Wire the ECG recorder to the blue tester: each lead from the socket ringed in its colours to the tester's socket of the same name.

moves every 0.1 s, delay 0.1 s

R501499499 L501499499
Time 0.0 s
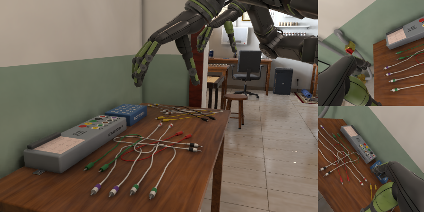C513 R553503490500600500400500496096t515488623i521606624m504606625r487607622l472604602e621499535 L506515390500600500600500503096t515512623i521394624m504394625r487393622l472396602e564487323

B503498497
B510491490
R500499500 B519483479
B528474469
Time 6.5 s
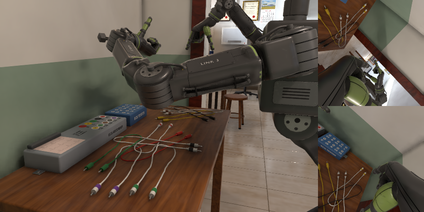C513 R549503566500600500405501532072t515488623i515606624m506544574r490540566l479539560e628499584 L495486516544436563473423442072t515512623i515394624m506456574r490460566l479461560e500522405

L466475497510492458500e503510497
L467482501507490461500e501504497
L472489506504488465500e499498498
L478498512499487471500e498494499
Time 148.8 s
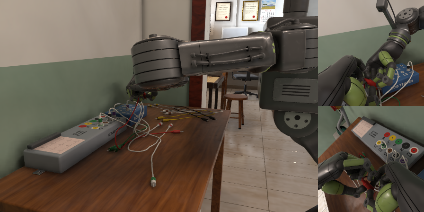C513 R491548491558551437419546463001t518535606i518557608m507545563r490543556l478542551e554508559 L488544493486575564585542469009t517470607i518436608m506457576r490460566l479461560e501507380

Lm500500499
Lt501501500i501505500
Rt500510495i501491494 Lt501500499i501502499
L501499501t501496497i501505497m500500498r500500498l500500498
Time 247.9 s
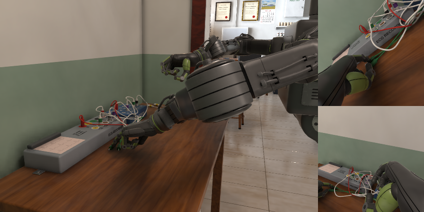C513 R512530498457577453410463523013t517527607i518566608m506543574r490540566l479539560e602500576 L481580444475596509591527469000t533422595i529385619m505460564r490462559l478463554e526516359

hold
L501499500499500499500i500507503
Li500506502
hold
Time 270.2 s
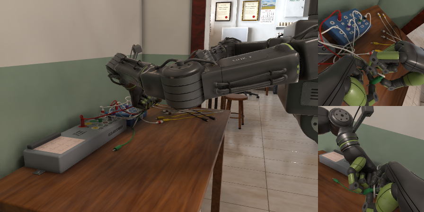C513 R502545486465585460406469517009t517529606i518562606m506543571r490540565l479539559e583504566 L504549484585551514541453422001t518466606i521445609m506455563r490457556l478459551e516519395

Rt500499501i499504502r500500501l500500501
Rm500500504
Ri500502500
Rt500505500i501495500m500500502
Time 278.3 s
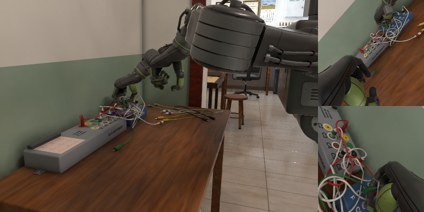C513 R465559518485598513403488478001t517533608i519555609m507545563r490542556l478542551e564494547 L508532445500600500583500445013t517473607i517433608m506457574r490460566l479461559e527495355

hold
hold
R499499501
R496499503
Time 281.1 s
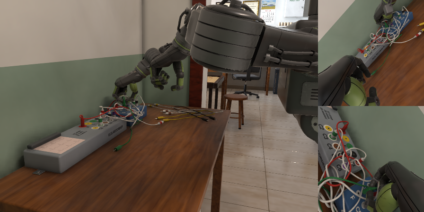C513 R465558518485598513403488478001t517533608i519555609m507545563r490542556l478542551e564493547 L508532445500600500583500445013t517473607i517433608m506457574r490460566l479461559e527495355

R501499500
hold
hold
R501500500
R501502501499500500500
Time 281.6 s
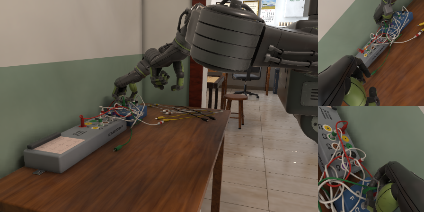C513 R465558518485598513403488478001t517533608i519555609m507545563r490542556l478542551e564494547 L508532445500600500583500445013t517473607i517433608m506457574r490460566l479461559e527495355

R501505501
R501506501
R501505500
R501504500
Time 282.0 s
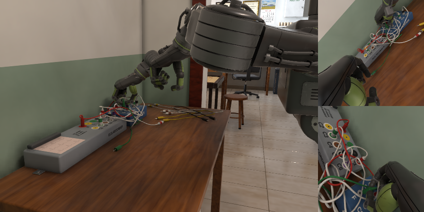C513 R465560518485598512403488478001t517533608i519555609m507545563r490542556l478542551e564495547 L508532445500600500583500445013t517473607i517433608m506457574r490460566l479461559e527495355

R501503500
R502503500
R501503501
hold
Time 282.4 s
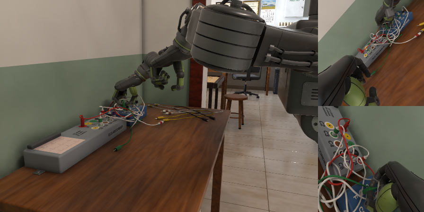C513 R465561518485598513403488478001t517533607i519555609m507545563r490542556l478542551e564496547 L509532445500600500583500445013t517473607i517433608m506457574r490460566l479461559e527495355

hold
R501501500
hold
R501504500
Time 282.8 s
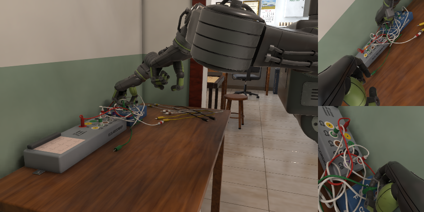C513 R465562518485598512403488478001t517533607i519555609m507545563r490542556l478542551e564496547 L508532445500600500583500445013t517473607i517433608m506457574r490460566l479461559e527495355

R501507500
R501509501
R501509501
R502511501
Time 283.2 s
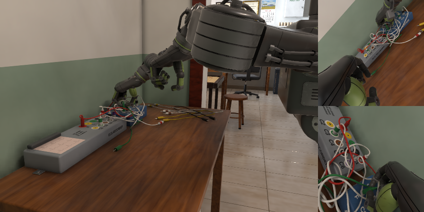C513 R465563518484598512403487478001t517533607i519555609m507545563r490542556l478542551e563497547 L509532445500600500583500445013t517473607i517433608m506457574r490460566l479461559e527495355

R502513501
R501515501
R501516500
R502518500
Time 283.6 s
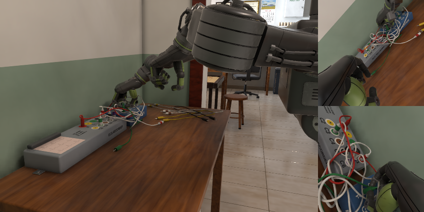C513 R465564518484598512403487478001t517534607i518555609m507545563r490542556l478542551e563498547 L509532445500600500583500445013t517473607i517433608m506457574r490460566l479461559e527496355

R503519500
R503519500
hold
hold
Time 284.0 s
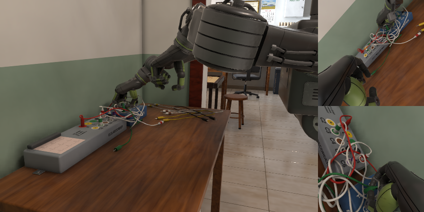C513 R465565518483598512403486478001t516534606i518556609m507545563r490542556l478542551e563499547 L509532445500600500583500445013t517473607i517433608m506457574r490460566l479461559e527496355

hold
R500497500
R501493500
R501488500
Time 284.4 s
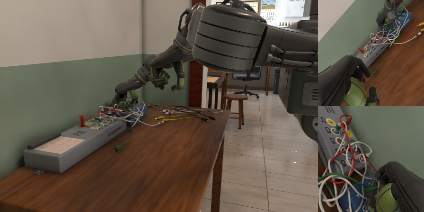C513 R465564518485598512403488478001t516534607i518555609m507545563r490542556l478542551e563498547 L508532445500600500583500445013t517473607i517433608m506457574r490460566l479461559e527496355

R503482499
R502476499t504522486i505478484r500501500
R502477499
R501485500
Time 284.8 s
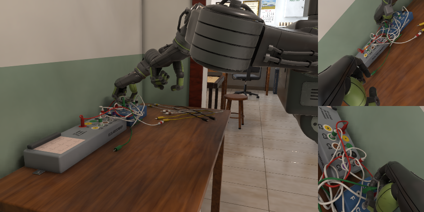C513 R465558518484598513403488478001t517533608i519555610m507545563r490543556l478542551e564495548 L509532445500600500583500445013t517473607i517433608m506457574r490460566l479461559e527495355

R500489501
R501495501
hold
hold
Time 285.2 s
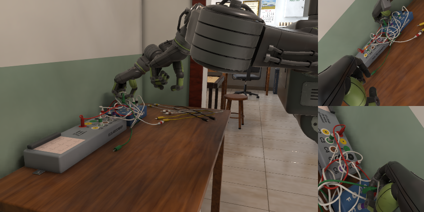C513 R465554518485598512403488478001t517533608i519554610m507545563r490543556l478542551e565493548 L508532445500600500583500445013t517473607i517433608m506457574r490460566l479461559e527495355

hold
R499499503502500501500
R497499505504500502500
R496500505505500502500e496497494
R497501505506500502500
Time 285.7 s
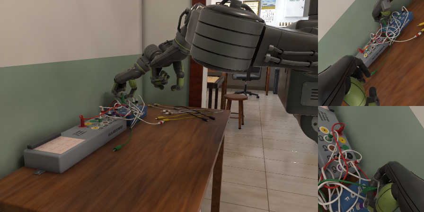C513 R464554519483597515403487477001t517533608i519554610m507545563r490543556l478542551e564493547 L508532445500600500583500445013t517473607i517433608m506457574r490460566l479461559e527495355

R498504504
R500508502
R501510501
R501509500
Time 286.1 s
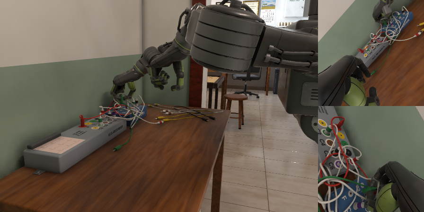C513 R463556521482596520404487477001t517533608i519554610m507545563r490543556l478542551e563493546 L508532445500600500583500445013t517473607i517433608m506457574r490460566l479461559e527495355

R502508500
R502506500
R503503499
R504500497
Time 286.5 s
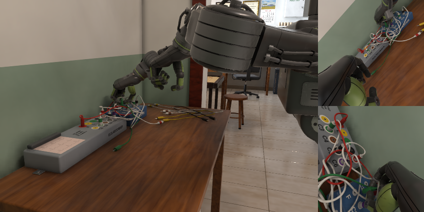C513 R463560521482596520404487477001t517533608i519554610m507545563r490543556l478542551e563495546 L508532445500600500583500445013t517473607i517433608m506457574r490460566l479461559e527495355

R505499496
R505498496
R505499497
R504499498
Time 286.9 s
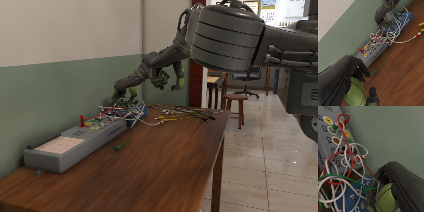C513 R464560519482596520404487477001t517533608i519554610m507545563r490543556l478542551e563495546 L508532445500600500583500445013t517473607i517433608m506457574r490460566l479461559e527495355

hold
hold
R501501500
R501502499
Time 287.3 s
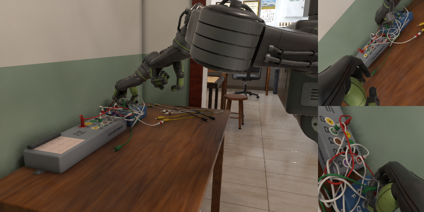C513 R465560519482596520404487477001t517533608i519554610m507545563r490543556l478542551e564495547 L508532445500600500583500445013t517473607i517433608m506457574r490460566l479461559e527495355

R501503499
R501502500
hold
R501501501
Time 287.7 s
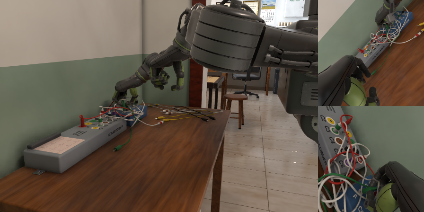C513 R465562518482596520404487477001t517533608i519554610m507545563r490543556l478542551e563496546 L508532445500600500583500445013t517473607i517433608m506457574r490460566l479461559e527495355

hold
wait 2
R501503501
R501506501
R501509500
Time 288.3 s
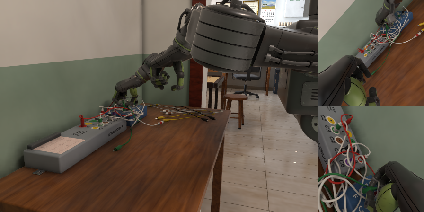C513 R465562518482596520404487477001t517533607i519555610m507545563r490543556l478542551e563496546 L509532445500600500583500445013t517473607i517433608m506457574r490460566l479461559e527495355

R501510500
R502510501
R502512501
R501514501
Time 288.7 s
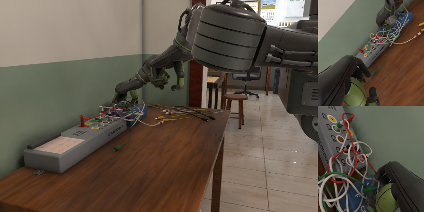C513 R465564518481596520404486477001t516534607i519555610m507545563r490543556l478542551e563497546 L509532445500600500583500445013t517473607i517433608m506457574r490460566l479461559e527495355

R502516501
R502517501
R502519501
hold
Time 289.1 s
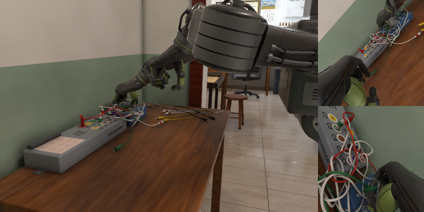C513 R465565518481596520404485477001t516534606i519555610m507545563r490543556l478542551e563498546 L509532445500600500583500445013t517473607i517433608m506457574r490460566l479461559e527496355

hold
hold
R500501501t504519492i504480488m500500501l500500501
R501501501t503504507i500497506m500499505r500498504l501499503
Rt499482516i497520514m500499509r500496506l501498507
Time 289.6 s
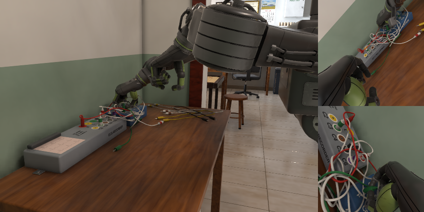C513 R465564518482596520404486477001t516534607i519555610m507545563r490543556l478542551e563498546 L509532445500600500583500445013t517473607i517433608m506457574r490460566l479461559e527496355

Rt499474515i496535514m500501508r500499505l500498505
Rt499470510i497538508m499500508r500500503l500499503
Rt500470503i499536502m499500507r500500502l500500502
R502507502t500468500i500534498m500500502r500500502
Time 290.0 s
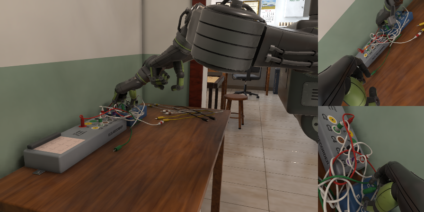C513 R465563518481596520404486476022t515521623i515572625m506544572r490541562l478539557e563498546 L509532445500600500583500445013t517473607i517433608m506457574r490460566l479461559e527496355

Rt501467498i501529496m500500499r500500502l500500502
R503507502t502465496i502526494m500500499r500500502
R503507502t501486499i501507498m500499499
R503505500t502506498i502488499m500500497r500500499l501500498
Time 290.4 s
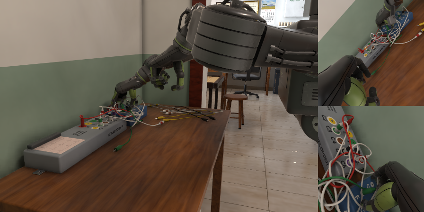C513 R465563518481596520404486477037t514515626i514589627m506544574r490540565l478539559e563497546 L509532445500600500583500445013t517473607i517433608m506457574r490460566l479461559e527496355

R503502498t503521495i503475497m500500497r500500497
R503498497t503516494i502482498m500500497l501501497
R503493495t502505497i500498500m500500497r500500497
R504489495t499476501i498524501m500500504r500500502l500500502
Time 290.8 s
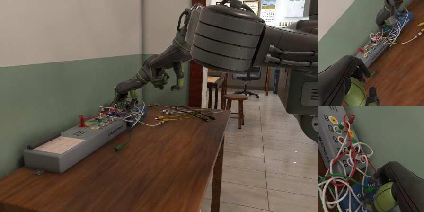C513 R466563517482596521404487477011t516529622i517566624m506544571r490540563l479540557e563497547 L508532445500600500583500445013t517473607i517433608m506457574r490460566l479461559e527496355

R506485494t499474504m500499504r500500502l500500502
R507483493t499479503i499518500m500500504
R507483492t500483501i500513499r500500502l500500501
R506481492t500485500i500513499e502485499
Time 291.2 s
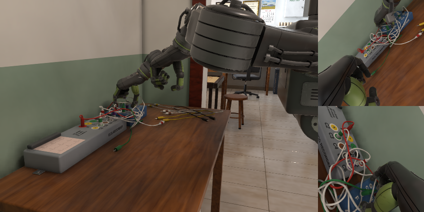C513 R468558514482596520404487477036t515512624i515583626m506543574r490540564l479540558e564494547 L508532445500600500583500445013t517473607i517433608m506457574r490460566l479461559e527495355

R506480491t500485499i500513498e501485498
R507479492t501486499i501514498l500499501
R507480492t501487498i501514497
R507482493t500488498i501513498
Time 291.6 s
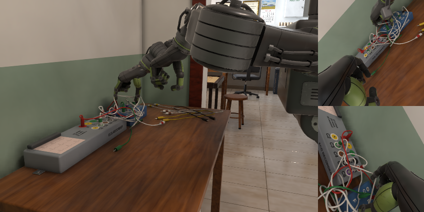C513 R470550511482596521404487477045t515505625i515587626m506544574r490540566l479540559e565488547 L508532445500600500583500445013t517473607i517433608m506457574r490460566l479461559e527495355

R506485494t500488498i501513498
R504489496t499488497i500512498
R502492498
R502496499
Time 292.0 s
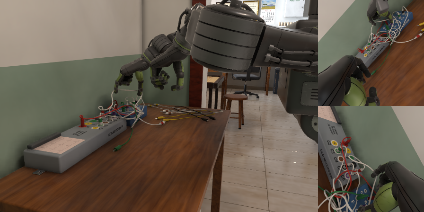C513 R472544508482596520404487477053t516500625i516593625m506544574r490540566l479539560e566485548 L508532445500600500583500445013t517473607i517433608m506457574r490460566l479461559e527495355

Rt500496499i500504499
Rt500499500i499500500
Rt500502500i500497501
Rt500503500i500496501
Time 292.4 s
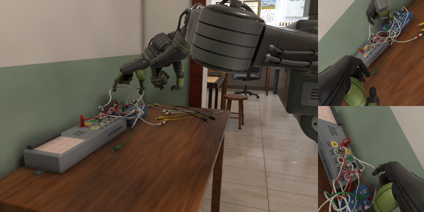C513 R472543508482596520404487477061t515495623i515599624m506544574r490540566l479539560e566484547 L508532445500600500583500445013t517473607i517433608m506457574r490460566l479461559e527495355

Rt499504500i500496501
Rt500504501i500496501 B507500500
Rt500504500i500496500 B520499500
Rt500504500i500497500 B533498500
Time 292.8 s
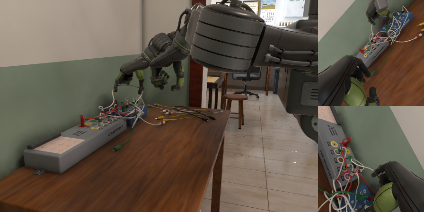C513 R472543508482596521404487477053t515500623i515593625m506544574r490540566l479539560e565484548 L508532445500600500583500445013t517473607i517433608m506457574r490460566l479461559e526495355

B539498500
B536498500
Rt500499501 B526498500
Rt499499501 B512499500
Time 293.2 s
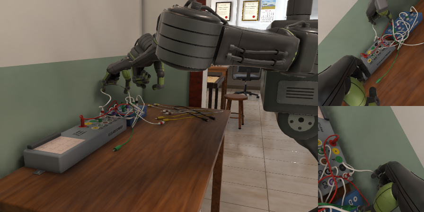C513 R456544514482596520404487477047t516504623i515590625m506544574r490540566l479539560e551485553 L493532451501600500583499445013t517473607i517433608m506457574r490460566l479461559e512495361

Rt499499501
hold
hold
L496502502500500500500
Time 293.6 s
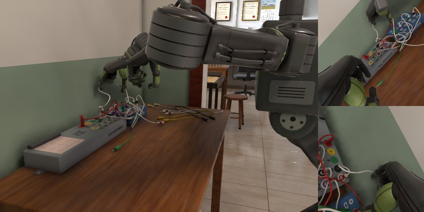C513 R456542514481596521404486477048t515503625i515590625m506544574r490540566l479539560e549484555 L492531451500600500583500445013t517473607i517433608m506457574r490460566l479461559e510495361

hold
hold
L503498500
hold
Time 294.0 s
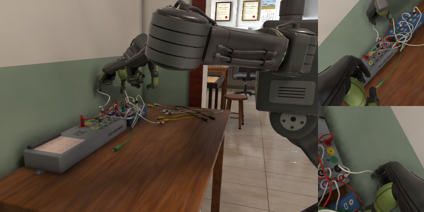C513 R454544515482596520404487477048t515503625i515590625m506544574r490540566l479539560e549485554 L491532452500600500583500445013t517473607i517433608m506457574r490460566l479461559e509496362

L502498500
hold
R501499500t500502498i500497496 L500501501
R506497496497501501500t501508493i501488483 L497506500500499500500
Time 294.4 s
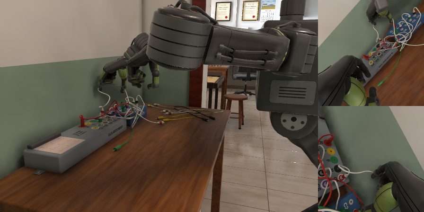C513 R455543515482596521404487477048t515503625i515590625m506544574r490540566l479539560e549484554 L491532452500600500583500445013t517473607i517433608m506457574r490460566l479461559e510495362

R513494492493502502500t501512484i501489483 L493512498501498499500
R522490485487504504500t501509484i501491488 L486523495502496499500
R531487477482505506500t500508489i501491497 L478533494503494499500
R540485471478506507500t501510496i501495500 L474542493503494498500
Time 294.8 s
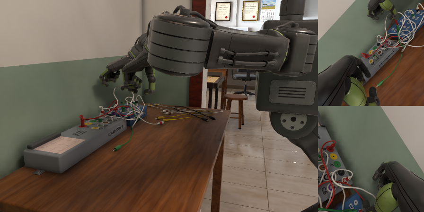C513 R460541511479597511403482482030t516515611i516577608m506544574r490540566l479539560e552484559 L487538451501600502585500447013t517473607i517433608m506457574r490460566l479461559e510499360

R545483467474507508500t500506499i500495500e521514524 L473547492503494498500
R547482465472508508500i500496500e519518521 L478548493503494499500
R546483465472508508500e514525516 L485546496502496500500
R542485468475507507500t500501500e509526511 L492539498501498500500
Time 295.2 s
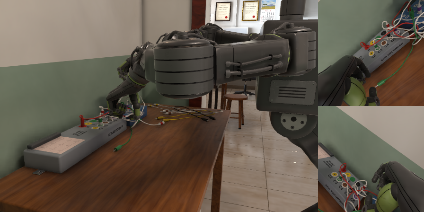C513 R477534496468592479406467501018t517523607i517569608m506544574r490540566l479539560e561490569 L476557448504600506589499455013t517473607i517433608m506457574r490460566l479461559e512508358

R536487472479506506500t500503500e503523505 L496530499501499501500
R526491480485504505500t501504500i500499500e500517501 L499519499
R516494487490503503500t501503499i501496499e499512499 L501510500e500503501
R508498494t501509496i502489495m500500497r500500498l501501498 L501505500
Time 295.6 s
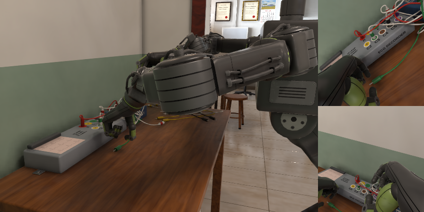C513 R492528483456578456410461521015t517525607i517567608m506544574r490540566l479539560e563500572 L473571448504600508590500457013t517473607i517433608m506457574r490460566l479461559e512514358

R503498498t500502499i500497499m500500499r499500500l501500500
Rt500499501i499504501m500500501r500500501
Rl500500501
hold
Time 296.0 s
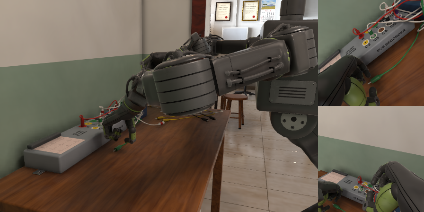C513 R494528482455576453411462524008t517530605i518563606m506543573r490540566l479539559e563501571 L473573448504600508590500457013t517473607i517433608m506457574r490460566l479461559e512514359

hold
L501498500
hold
L501498500
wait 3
L498501501500499500500
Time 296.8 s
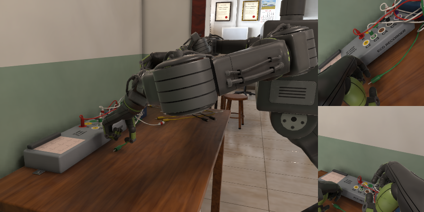C513 R494527482455576453411462524012t517528606i517567607m506544574r490540566l479539560e563501571 L473572447503600508590500457013t517473607i517433608m506457574r490460566l479461559e512514358

L495505501500498500500
L491509501500496500500
L490511501500496500500
L492512501500497500500
